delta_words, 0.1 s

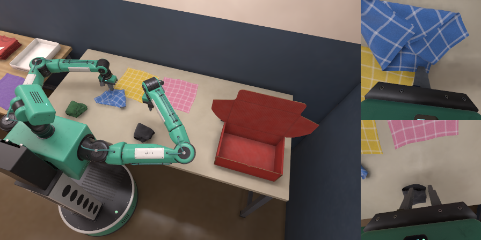R -138 1047 743, -1 100 0, 96 1 -29, 38. L -466 1186 1019, 1 100 -1, -97 1 25, 0. Base. Camera 2019, 1 84 54, 100 -1 0

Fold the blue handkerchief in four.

R right 0 L left 1 down 2 near 1 tipaway 0 open 2 B500500500
